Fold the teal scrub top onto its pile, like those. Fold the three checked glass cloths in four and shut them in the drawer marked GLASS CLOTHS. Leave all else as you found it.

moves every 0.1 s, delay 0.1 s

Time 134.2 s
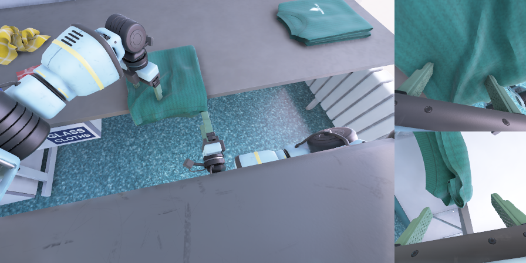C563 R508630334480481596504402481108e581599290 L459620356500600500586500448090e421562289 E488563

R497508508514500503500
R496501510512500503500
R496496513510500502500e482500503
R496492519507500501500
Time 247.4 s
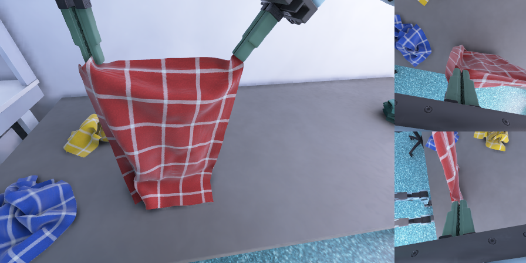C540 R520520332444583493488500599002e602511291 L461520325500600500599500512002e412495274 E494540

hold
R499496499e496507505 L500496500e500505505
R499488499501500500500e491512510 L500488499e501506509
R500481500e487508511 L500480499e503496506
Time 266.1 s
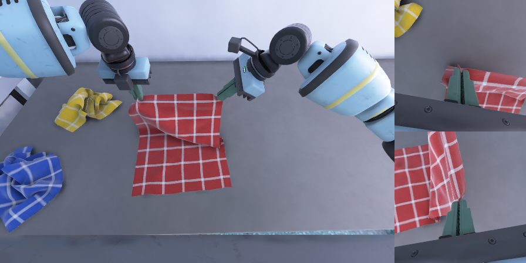C554 R520589353444581516500481598002e603563291 L459589353500598520600501499002e399529295 E500554

R505511518504500500500 L505511518503500500500
R505512518503500500500 L505512517504500500500
R504512518503500500500 L504512517504500500500
R503512517504500500500 L503512517504500499500
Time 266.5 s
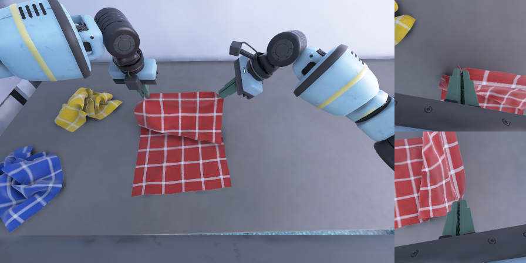C554 R523595361443580520500476597002e601565292 L461595361499597524600501499002e404533298 E500554

R503512517504500500500 L503512517504499499500e508506504
R502512517504500500500 L502513517503499500500e510504504
R501513517 L502513516503500500500
R501513517502501499500 L501513516
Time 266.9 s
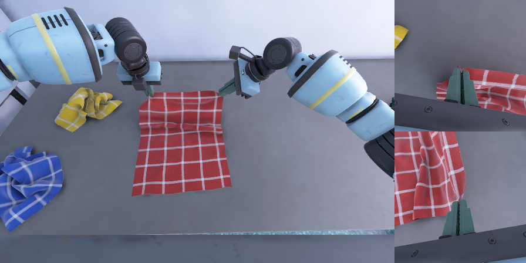C554 R523600369443579523499471596002e597567293 L462600369500596529600500500002e408536300 E500554

R501515515501501498500 L501514516
R501514515500501498500 L500513515
R501514516500501498500 L501513515
R501514516501501497500 L500515515
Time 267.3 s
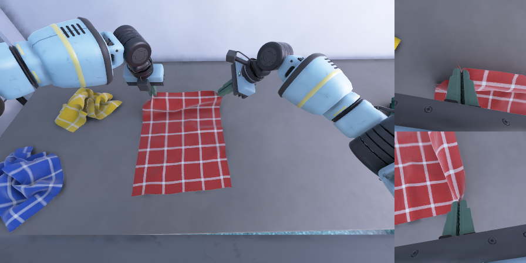C554 R524607376446580524500471596002e591567295 L462607376500596529600500500002e413540302 E500554

R500514515 L500515515
R500515515500501498500 L500515515
R500515515500501498500 L500515515
R499515515500501498500 L500515514
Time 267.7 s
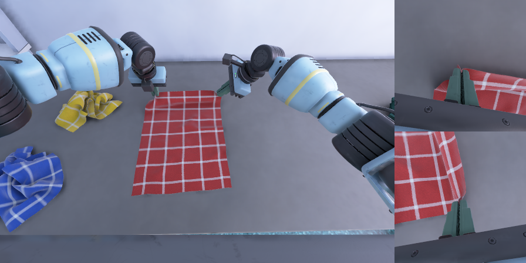C554 R524613382448582525500471596002e585567297 L462612381500596529600500500002e419544303 E500554

R499516515500501497500 L500515515
R499515515 L499516515
R499514514501501498500 L499515514
R499509508 L499509508
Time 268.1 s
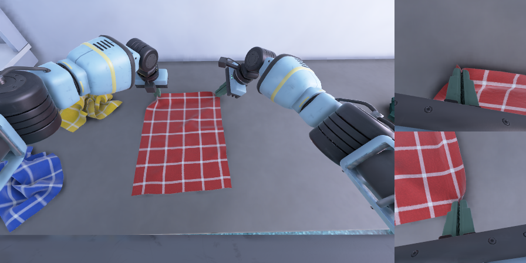C554 R524620389451583526500471596002e570564301 L462620389501596529600499500002e431551304 E500554

hold
R501500500500500499500
R501501500 L500500500
hold
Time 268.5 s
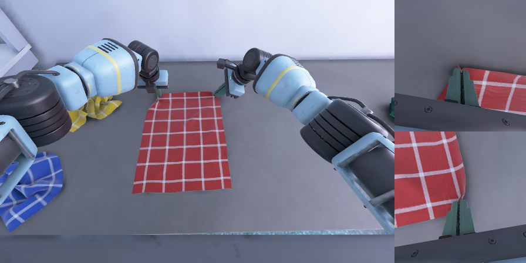C554 R523621389452584526500470595002e568563301 L462621389500595530600500500002e432552304 E500554

hold
hold
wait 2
R501501500 L501500500
hold
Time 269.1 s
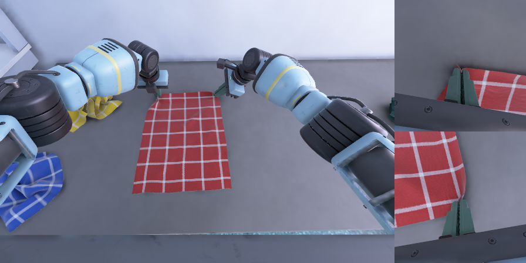C554 R524621389452584526500470595002e568563301 L462621389500596530600500500002e432552304 E500554

hold
hold
R500501500500500500506 L499501500500500500510
R500501500500500500510 L498502500500500500514
R499500501 L496502500
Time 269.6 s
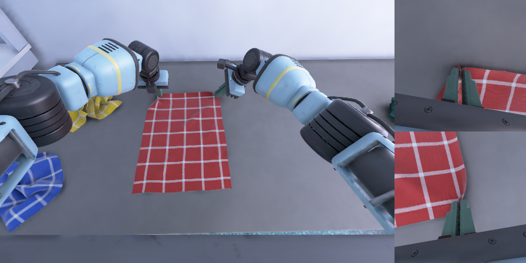C554 R524621389452584526500470596012e568564301 L462621389500596530600500500016e432552304 E500554

R499499502500500500505 L496501500500500500508
R499499502 L495500501
R500499502501500500504 L495499501500500500506
R502497505503500500500 L493497502
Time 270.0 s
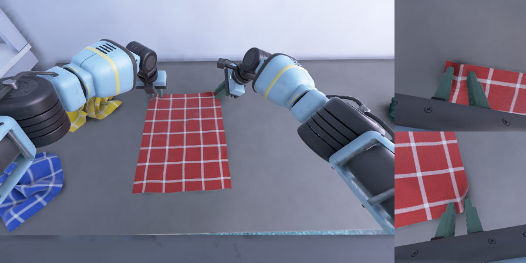C554 R524621390452584526500470595021e566563301 L460621389500596530600500500030e431552304 E500554

R506494508506500500504 L492495502500500500504
R508490509509500500500 L492491503
R509488508508500500503 L492488502500501501500
R506488504503500498500 L494488500499505501500
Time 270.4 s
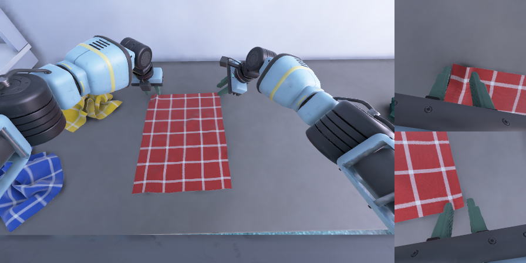C554 R526618393452581534500461592028e571564301 L457618390500596530600500500034e429551304 E500554

R503489499497501496500 L497489498498510501503
R501489494493501494500 L499489495497514501500
R501489489490502493505 L499489492496516501500e490490499
R500489486490502493500 L498489489496516501500
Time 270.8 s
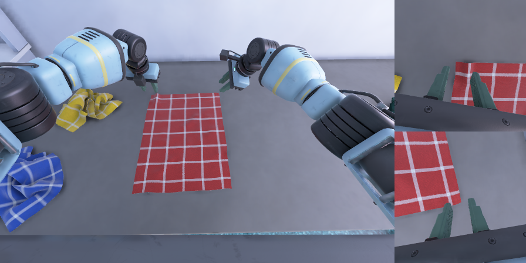C554 R528612391460587529498468595033e572559302 L455613388504597525598501480037e425547304 E500554

R499488483490501493500 L499488486497516501500
R500488481490501493500e501486504 L499489484497515502500
R500490480489502493505e499488503 L499490484496515502503
R500491480489502493500e497491501 L500492483496516501500
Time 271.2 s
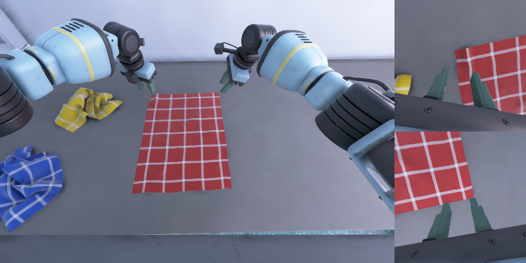C554 R528607383470594515498483599038e572554303 L455608382507598519590502457039e418543303 E500554

R499493479490501494500e498493503 L499494482496516501500
R499494480490501494500 L499495483497515501500
R500498480491501493500 L500497483497515501500
R498499482494501494500 L499498484497516502500
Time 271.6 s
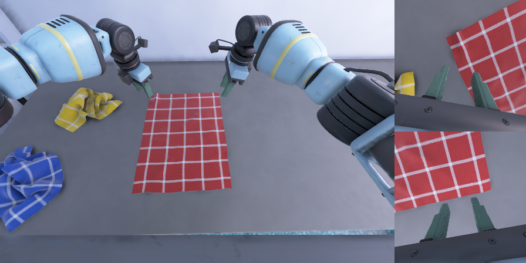C554 R527604374479598502499498600038e571552304 L455605374509599513578501437040e411542301 E500554

R498500483498500496503 L499500484498516503500
R499501484500500497500 L500501483498516503500
R499502483500500497500 L501501482498516503500
R498503483499500496500 L501502482499516502500e490496496
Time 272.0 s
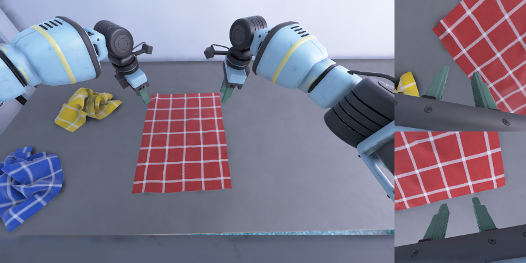C554 R526604368485599500500500600041e575553303 L454605367508599508562502421040e408542300 E500554

R497504483499500496500 L501503482499516502500
R497504482500500497500 L501503482498516502500
R497505482500500497500 L501505480498516503500
R497506482500500496500 L502505479498515503500
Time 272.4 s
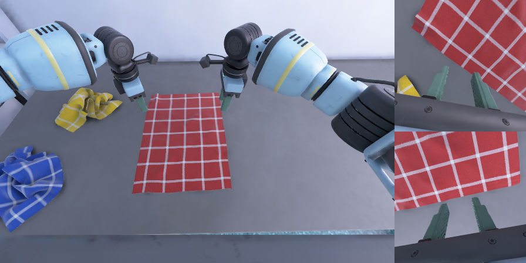C554 R525607359491600500500500600041e580556302 L455607358505600505538502407040e403541297 E500554

R497507481500500496500 L502506479498515502500
R497508481500500497500 L502507479499516502500
R497509481499500497500 L502508479499516503500
R497511480499500496500 L503509479498516503500
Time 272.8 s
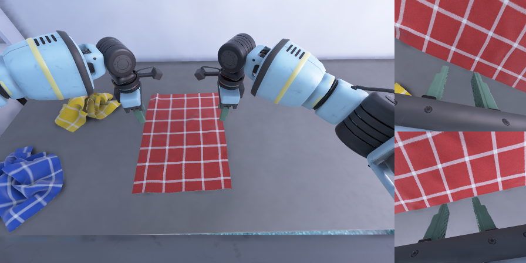C554 R524610351496600500500500600041e583559300 L456610349502600502514502401040e400542296 E500554

R497511481500500496500 L503510480498515502500e496499498
R498507488 L501507487499509501500
hold
hold
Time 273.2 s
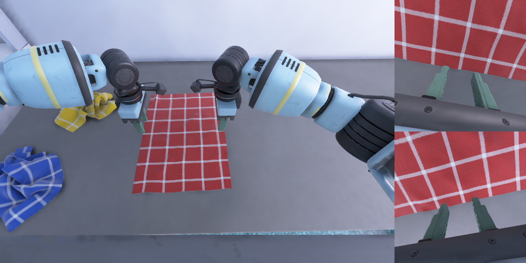C554 R523613346500600500500500600041e584561300 L457613343500600500500500400040e399541295 E500554

hold
hold
R499500500
hold
R499499500
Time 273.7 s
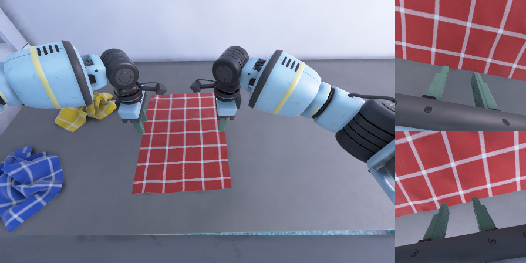C554 R523613346500600500500500600041e584561300 L457613343500600500500500400040e399541295 E500554

hold
hold
hold
R501507501 L501506500
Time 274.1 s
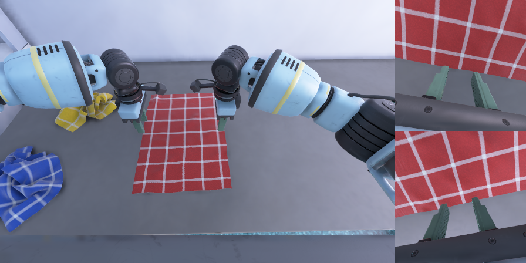C554 R522613346500600500500500600041e584561300 L457613343500600500500500400040e399541295 E500554

R502514501e501502499 L501513499
R503517501 L501516499
R503515501 L501515500
R503516500500499500500 L501516500
